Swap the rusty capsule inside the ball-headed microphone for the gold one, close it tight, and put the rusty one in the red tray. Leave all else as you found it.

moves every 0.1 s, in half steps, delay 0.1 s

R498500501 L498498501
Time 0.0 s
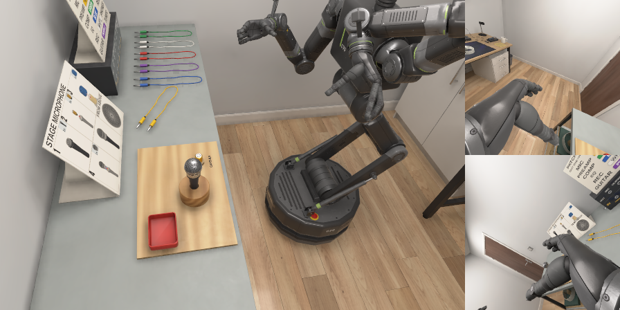C547 R527651539506483402400498494096t515488623i521606624m504606625r487607622l472604602e592722610 L579634424446564445427496568096t515512623i521394624m504394625r487393622l472396602e651580436

R498494501e497490518 L498492501
R501478502e494468542 L501478502e505474509
R501460502e490444555 L501460502e507454515
R501448502e487432552 L499448502e507444515
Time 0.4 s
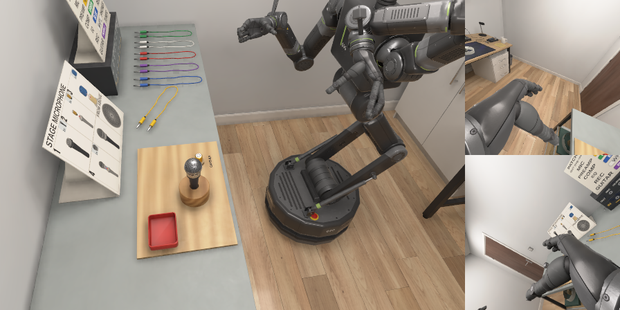C547 R527647539507483402400498494096t515488623i521606624m504606625r487607622l472604602e590716617 L580630423446564445427496568096t515512623i521394624m504394625r487393622l472396602e652576438

R497444503e484430544 L499444502e506444513
R496450501e490436536 L498450501e503446510
R496456499e495438533 L496454499e500448508
R498468499e505442532 L496466499e494450506
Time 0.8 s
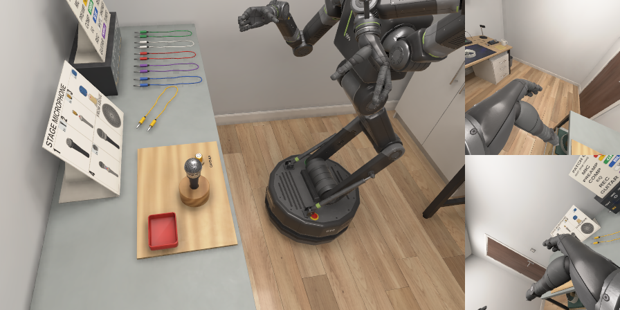C547 R527636539507483402400498494096t515488623i521606624m504606625r487607622l472604602e588703624 L579619424446564446427496568096t515512623i521394624m504394625r487393622l472396602e653565440

R498482501e507456529 L496480501e493462504
Re506478519 L498494501
hold
hold
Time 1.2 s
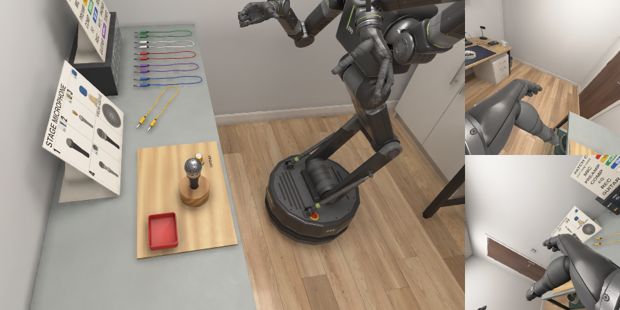C547 R526634539506483402400498494096t515488623i521606624m504606625r487607622l472604602e589697629 L579617424446564445427496568096t515512623i521394624m504394625r487393622l472396602e652560440

hold
hold
B501501500
B503505500
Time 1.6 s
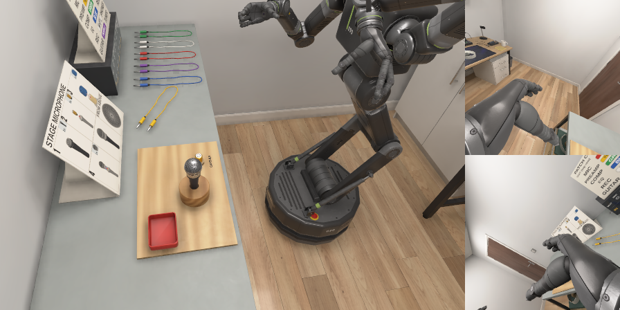C547 R527634539506483402400498494096t515488623i521606624m504606625r487607622l472604602e589697628 L579617424446564445427496568096t515512623i521394624m504394625r487393622l472396602e652560440

B506513499
B510521499
B515528499
B519534499
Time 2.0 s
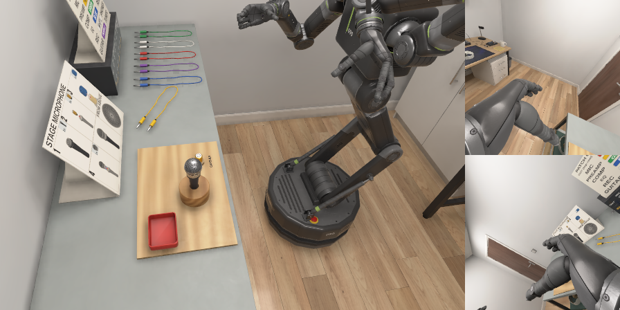C547 R525634531506483402400498494096t515488623i521606624m504606625r487607622l472604602e587697619 L577617415446564445427496568096t515512623i521394624m504394625r487393622l472396602e649560431

B521541498
B524546498
B527551498
B529554498
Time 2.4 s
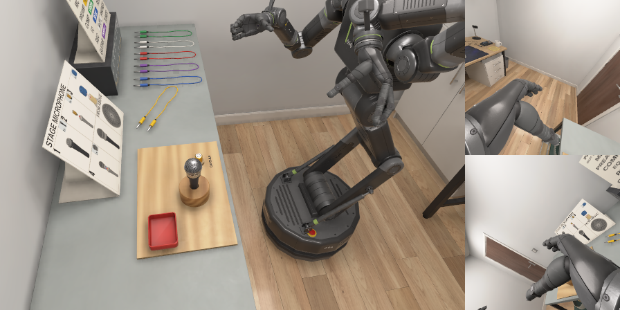C547 R519634510506483402400498495096t515488623i521606624m504606625r487607622l472604602e582697598 L570617394446564446427496568096t515512623i521394624m504394625r487393622l472396602e643560409

B530558497
B531559497
B532561497
B533562497
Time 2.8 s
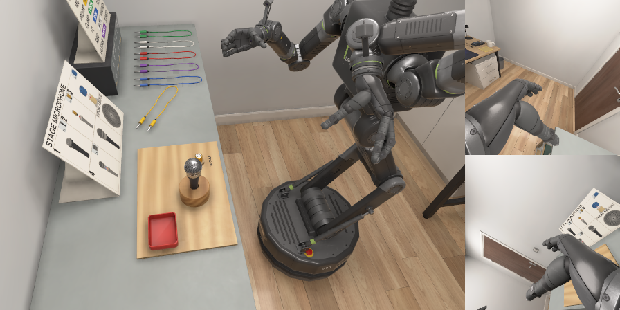C547 R510634478505483402400498496096t515488623i521606624m504606625r487607622l472604602e575697570 L560617362445564446428496569096t515512623i521394624m504394625r487393622l472396602e634560381

R498500499 B532561497
B531559498
B530557498
B528553498
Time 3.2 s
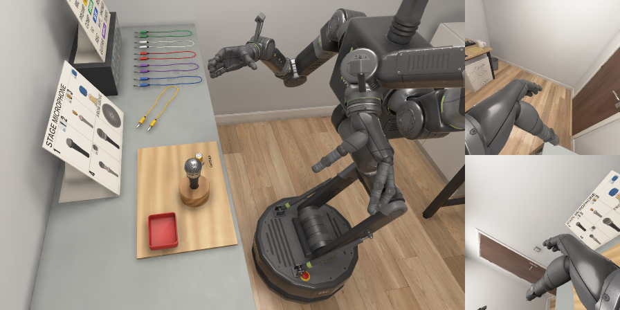C547 R503634453504483402400498496096t515488623i521606624m504606625r487607622l472604602e567697542 L552617337445564447428496569096t515512623i521394624m504394625r487393622l472396602e626560352

B526550497
B523545498
B520538498
B517532499
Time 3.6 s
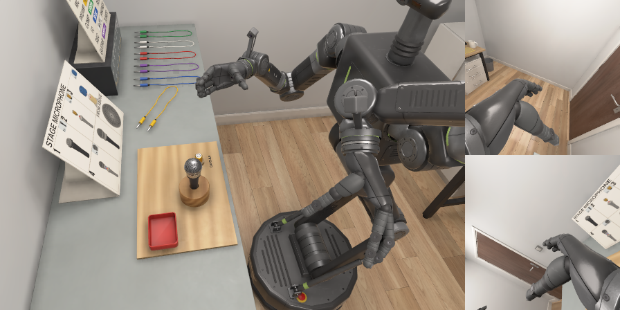C547 R496634430503483401400498497096t515488623i521606624m504606625r487607622l472604602e562697520 L545617313444564447429496570096t515512623i521394624m504394625r487393622l472396602e619560330

B514526499
B510519499
B506511499
hold
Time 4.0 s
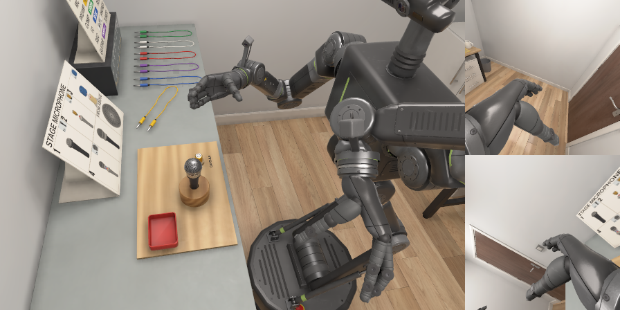C547 R493634423503483401400498497096t515488623i521606624m504606625r487607622l472604602e559697511 L542617306444564448429496570096t515512623i521394624m504394625r487393622l472396602e615560321

hold
hold
hold
hold
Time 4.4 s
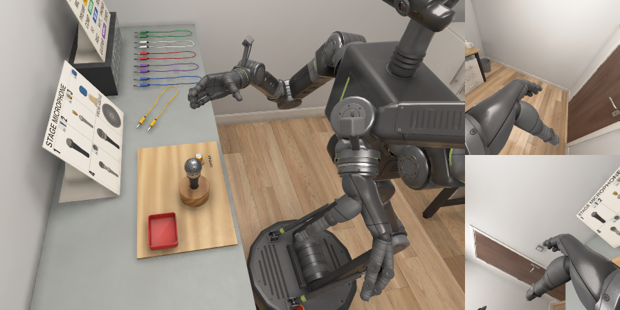C547 R494634425503483402400498497096t515488623i521606624m504606625r487607622l472604602e559697511 L543617307444564447429496570096t515512623i521394624m504394625r487393622l472396602e616560321

hold
hold
hold
hold
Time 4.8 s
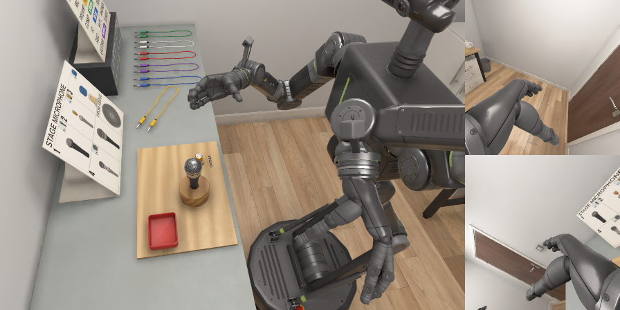C547 R494634424503483402400498497096t515488623i521606624m504606625r487607622l472604602e559697511 L542617306444564447429496570096t515512623i521394624m504394625r487393622l472396602e616560321

hold
Rr500498500
Ri501500500m501500500r500475500l501490505
Ri502500500m502500500r501445484l504460505
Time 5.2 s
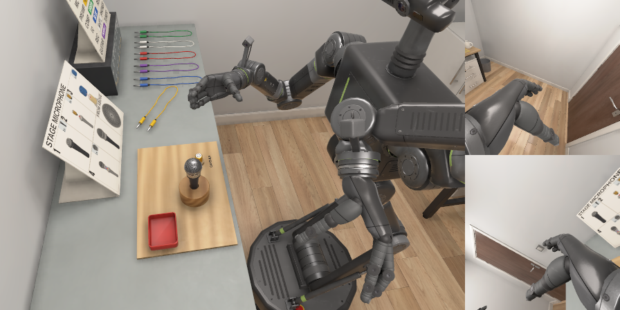C547 R494634424503483402400498497096t515488623i521606624m504606625r487601622l472603603e559697511 L542617307444564447429496570096t515512623i521394624m504394625r487393622l472396602e616560321

Rr502440459l507438484
Ri502500500r503460446l506447458
Rr501486460l503473456
Rr501498482
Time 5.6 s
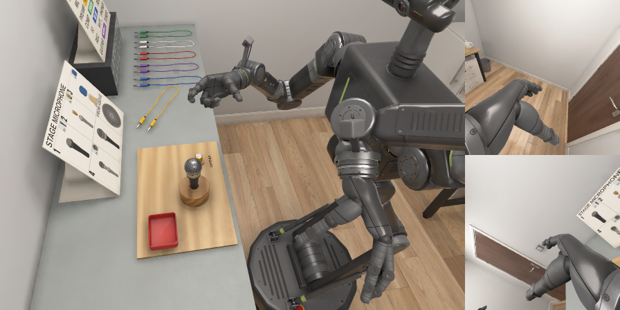C547 R494634424503483402400498497096t515488623i524605624m506606625r490540571l479538571e559697511 L542617307444564447429496570096t515512623i521394624m504394625r487393622l472396602e616560321

Rr500500495l500501489
R499500498499500498500t500503501i500494501m500497500 L499502498502500501500t500497501i500503501m500503500r500503500l500502501
R500498492498496492500t500509501i500488501m500491500 L498512488510496505500t500492501i500508501m500509500r500509500l500506503e505524467
R501498483493490485500t500511501i500486501m500488500 L496526474524492511500t500488501i500511501m500512500r500512500l500508504
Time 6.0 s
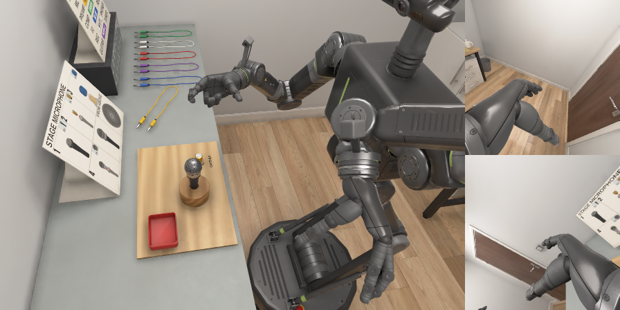C547 R494634423504482402400500496095t515491624i524599625m506603625r490540566l478539560e559697510 L543618306444565449428493570096t515509624i521398625m504397625r488397622l472398603e616562319

R501498470490482474500t500511500i500488500m500488500 L492548454543486518500t500494500m500511500r500511500
R502498458486476460500t500511500i500496500m500488500 L492568440561480528500t500496500i500504500m500505500r500505500l500504502
R506498444484470446500t500506500i500496500m500495500 L490588432575470534500t500494501i500503500r500503500l500503502
R508500435483466436500t500506500m501495500 L489596435586462537500t500478501i500510501m500505500
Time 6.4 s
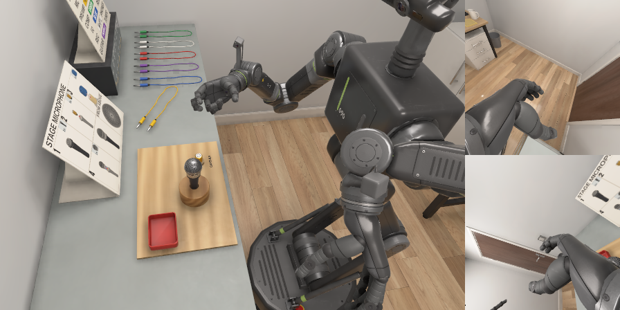C547 R495633414514469406407529477069t515505624i524588626m506589625r490540566l478539560e553698504 L541633294436571470425450543076t515499625i521407626m504407625r488407622l472405607e623580302

R508504431484464427500t500507500i500496500l500500499 L488598445591456533500t500495500i500502500m500502500
R508510431487466422500t501518499i499492500m500492499r500500497l501500497 L485596463590452529500t500486500i500508501m500506500
R509516434492468419500t500505500i500498500m500497500r500500499l501500499 L480590483590448521500t500510499i500496499m500498500
R509520441498472417500t500496500i500502500m500501500r500500501 L479584498590446515500m500498500
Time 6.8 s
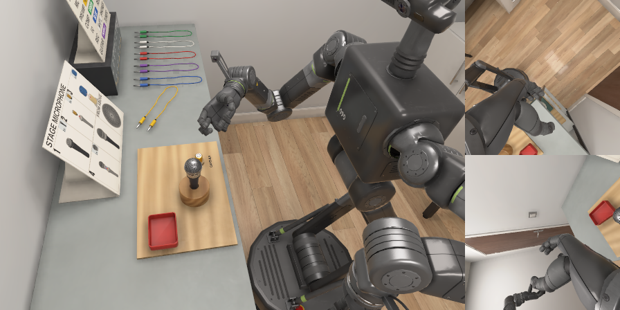C547 R497635401515455412437564457051t516517624i523582626m506583625r490540564l479539558e546697492 L538651288429570490431429486060t515487625i521413626m504411625r488408622l472408608e628608290

R508526445504476417500r500500502l500500501e469492447 L480578510590444508500
R509532447510480415500l500500501 L479576521589440504500
R508538450514484416500e462478478 L476572532589440498500
R506542457520490415500e460472491 L475568541589442492500
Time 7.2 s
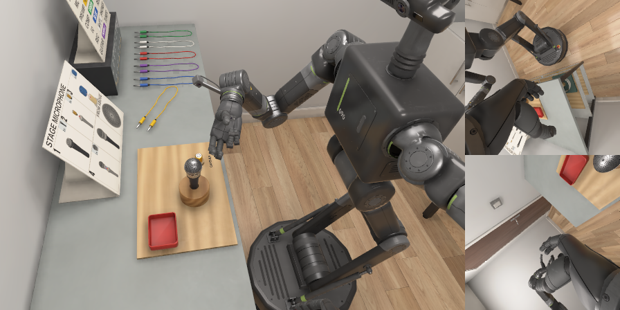C547 R499642389499457410496590457064t515508624i524586626m507586625r490540566l479539560e540695484 L532668293428569507457463417074t515498624i521408625m504408625r488408622l472408608e628614289

R503548468525496415500 L472560552590444487500
R501550477529502416500e465472494 L469556564590446481500
R500552485532506419500e463468501 L466554573591448477500
R496552495534512421500e466470498 L464550582592450472500
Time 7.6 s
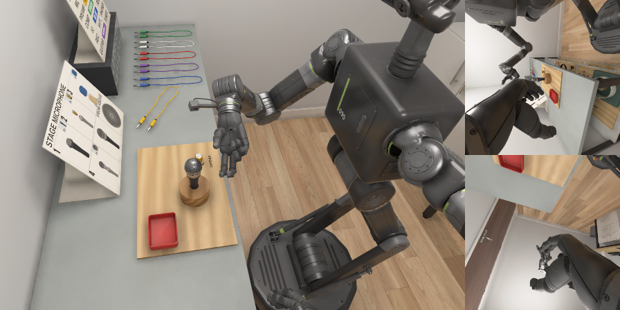C547 R499652384481479404542587473064t515508624i524586626m507587625r490540566l479539560e533689483 L527679304431569522487518402074t515498624i521408625m504408625r488408622l472408608e624621287

R493550504537518422500e471478488 L462546589593452470500
R491544511538524424500 L461542598592456466500
R489538518540528425500 L460540608593458463500
R485530527541532429500 L457536613593462461500
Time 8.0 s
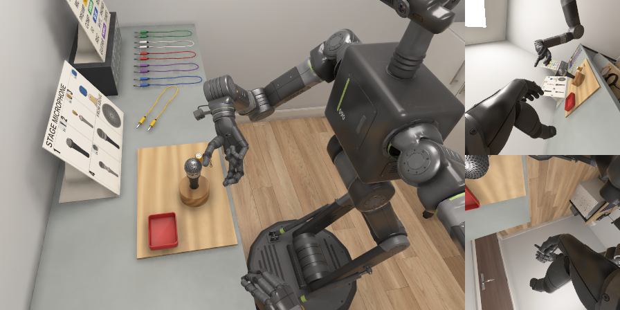C547 R496663385466519408578560483064t515508624i524586626m507587625r490540566l479539560e527685481 L519688323436564544526571435074t515498624i521408625m504408625r488408622l472408608e618633286

R482522537542538431500 L456534624594464459500
R480514544540544433500 L456530630594468459500
R479508548540548438500e475470493 L456526637592470460500
R476504553540550440500 L456524643592474458500
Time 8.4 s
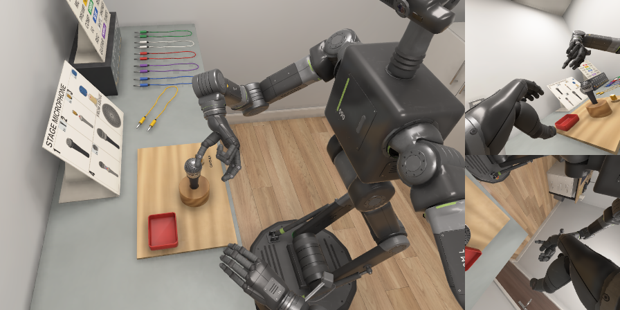C547 R492669394460560430592526470064t515508624i524586626m507587625r490540566l479539560e522678481 L510694349440545566558581497074t515498624i521408625m504408625r488408622l472408608e611654289

R475502556539554442500e472458517 L459520646588478459500
R474502558538558445500e471454530 L462514645583480462500
R473502563536562445500e473448544 L464510643577482464500
R473502563534564448500e479454540 L467508633571486466500e483626618
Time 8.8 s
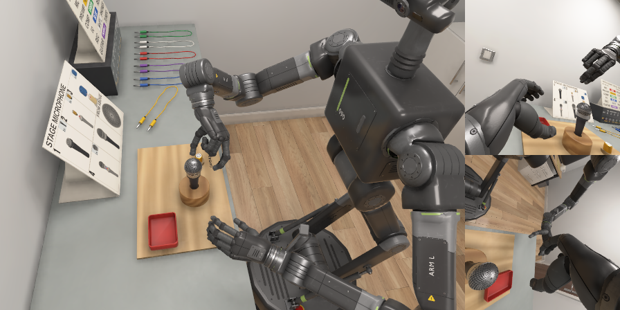C547 R487671406469588465580504440064t515508624i524586626m507587625r490540566l479539560e516670485 L502698378439519577574549546074t515498624i521408625m504408625r488408622l472408608e607683307

R473500563531564451500 L471506619562488471500e480598615
R475500556528562456500e488468531 L476506606555490473500e478578607
R477498549523554464500e490466535 L480502587544492478500
R481498539519544471500 L486502571535494483500
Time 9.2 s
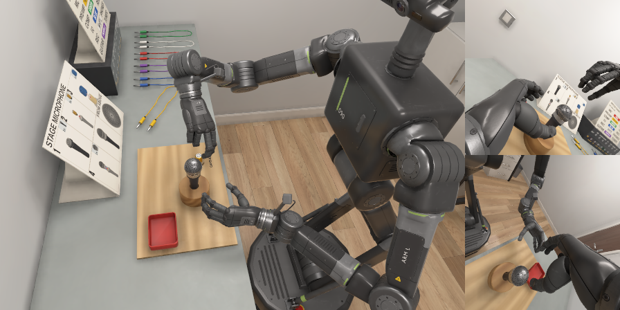C547 R482671419490599493548498413064t515508624i524586626m507587625r490540566l479539560e513663492 L496698400436500577576513564074t515498624i521408625m504408625r488408622l472408608e603699328

R488498529513532479500 L490502551524496489500
R493498517509520487500 L495500533517498493500
R498500509505510494500 L498500513
R501498502
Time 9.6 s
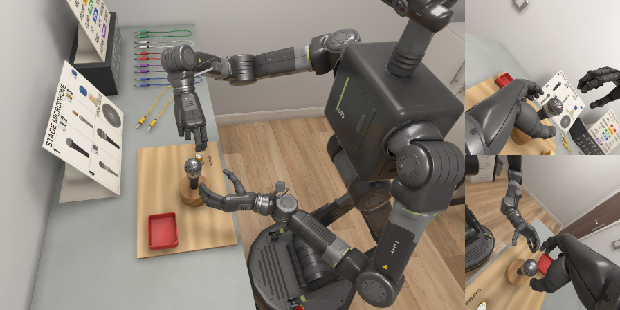C547 R480671424500600500533500406064t515508624i524586626m507587625r490540566l479539560e513661494 L494698408434494575575500566074t515498624i521408625m504408625r488408622l472408608e601703336

L502498499
L502496499500500500500
hold
hold
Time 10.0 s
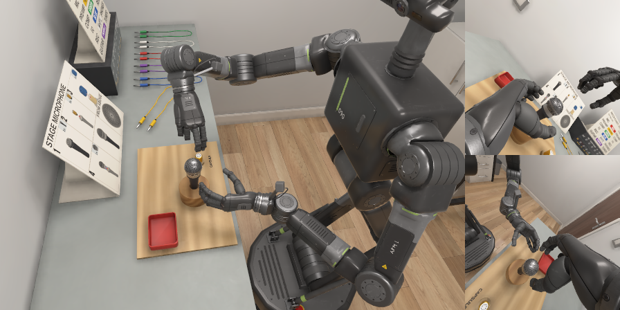C547 R480671424500600500533500406064t515508624i524586626m507587625r490540566l479539560e513661495 L494698407434494575575500566074t515498624i521408625m504408625r488408622l472408608e601703336

hold
R504498499
L504498499
R504496499
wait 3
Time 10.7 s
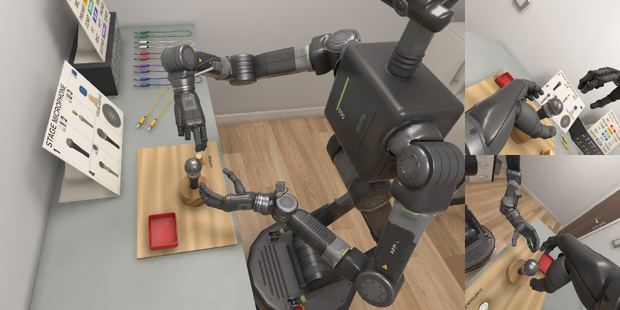C547 R480671423500600500533500406064t515508624i524586626m507587625r490540566l479539560e513661494 L495698407434494575575500566074t515498624i521408625m504408625r488408622l472408608e601703336

R498508494 L495500497
R496518487 L488504495
R491532478 L479508492
R487540472 L474510491
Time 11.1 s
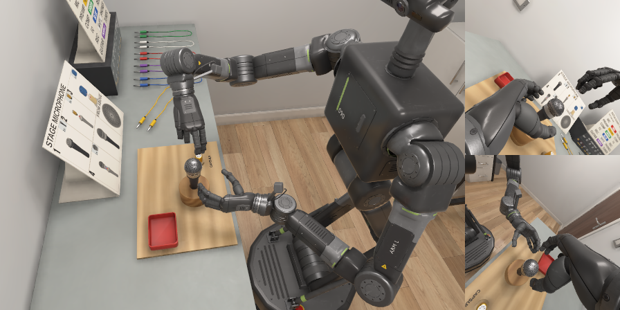C547 R479675421500600500533500406064t515508624i524586626m507587625r490540566l479539560e513662493 L492699407434494575575500566074t515498624i521408625m504408625r488408622l472408608e600703336

R489536476 L476510490
R492526481 L483508493
R497512490 L493504496
hold
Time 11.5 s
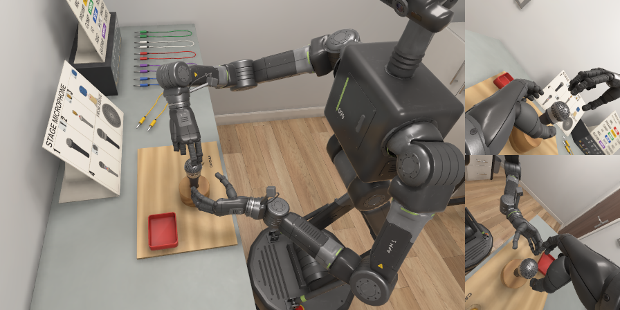C547 R477681417500600500533500406064t515508624i524586626m507587625r490540566l479539560e513663490 L488701405434494575575500566074t515498624i521408625m504408625r488408622l472408608e598703337

hold
L502498499
hold
R502500501 L497500503
R502506501 L493502511
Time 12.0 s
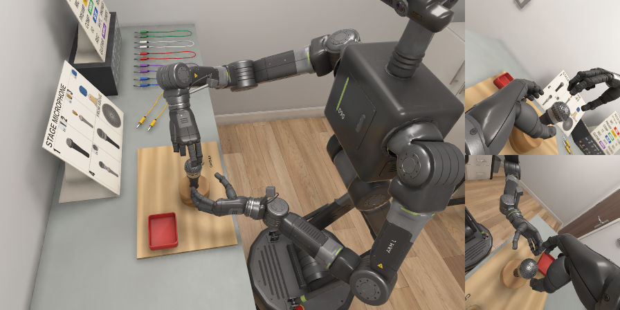C547 R477681417500600500533500406064t515508624i524586626m507587625r490540566l479539560e513663490 L488701405434494575575500566074t515498624i521408625m504408625r488408622l472408608e597703337

R502516499 L484504524
R502526499 L475506535
R502534499 L465506544
R502538501 L459506550
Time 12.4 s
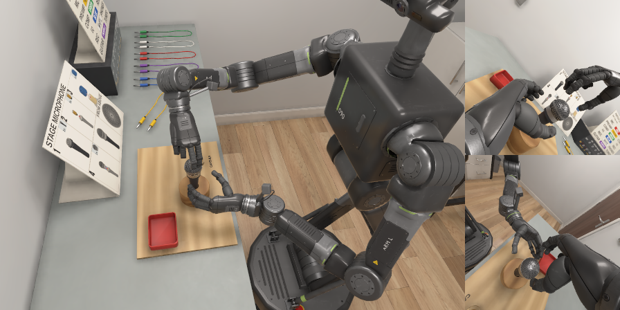C547 R477686417500600500533500406064t515508624i524586626m507587625r490540566l479539560e515665490 L483703411434494575575500566074t515498624i521408625m504408625r488408622l472408608e592704343

R502540501 L457502551
R502538501 L460502548
R502530499 L468498541
R502522499 L478498530
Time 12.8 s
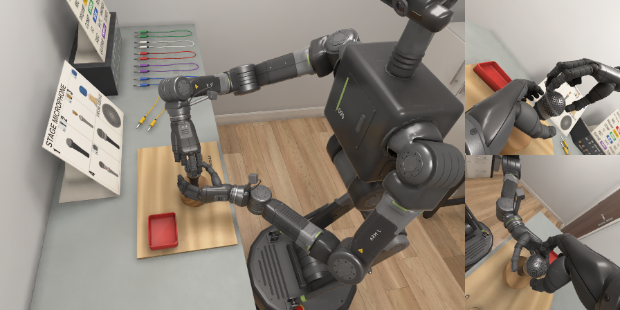C547 R477693417500600500533500406064t515508624i524586626m507587625r490540566l479539560e516669491 L475704420434494575575500566074t515498624i521408625m504408625r488408622l472408608e584705353

R502512499 L488498516
hold
hold
hold
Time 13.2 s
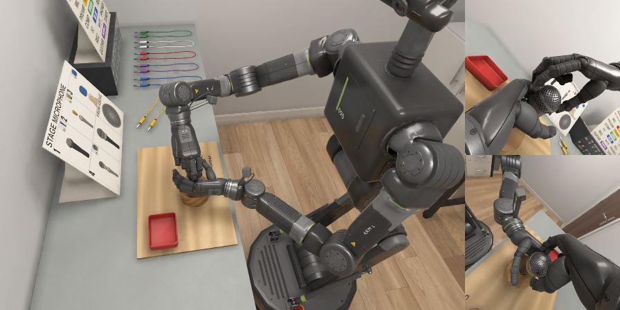C547 R477696417500600500533500406064t515508624i524586626m507587625r490540566l479539560e517669491 L473704423434494575575500566074t515498624i521408625m504408625r488408622l472408608e582705355

hold
Rt500504500i500498500m500497500 Lt500497500i500504500m500503500r500503500l500503501
Rt500506500i500492500m500492500 Lt500492500i500510500m500508500r500508500l500509501
Ri500489500m500489500 Lt500488500i500513500m500512500r500512500l500512501
Rt500505500i500491500m500495500 Lt500489500i500507500m500512500r500511500
Rt500504500i500499500m500495500 Lt500487499i500507500m500503500l500502499
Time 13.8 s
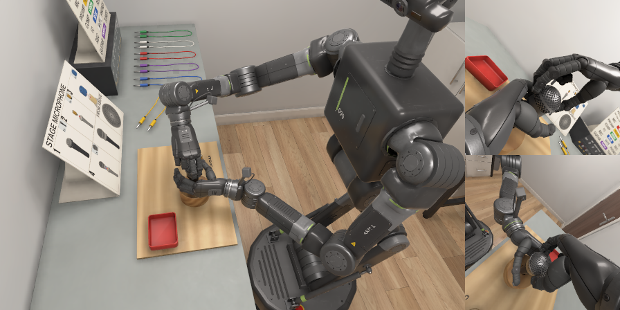C547 R477696417500600500533500406051t515513624i524579626m507578625r490540566l479539560e517669491 L473704423434494575575500566056t515489625i521419625m504417625r488417622l472419610e582705355

Rt500511499i500496499m500496499r500500499 Lt500501500i500502500m500501500r500501500l500500499
Rt502533493i499484497m499485496r500500497l500500498 Lt500501500i500501500m500501500r500501500
R504496499t505551481i497473493m499476491l501500497 Lt501482497i500510499m500509499r500501500l500501500
R504492499t506552478i497472492m499474490r500500497 Lt500499500i500501500m500502500
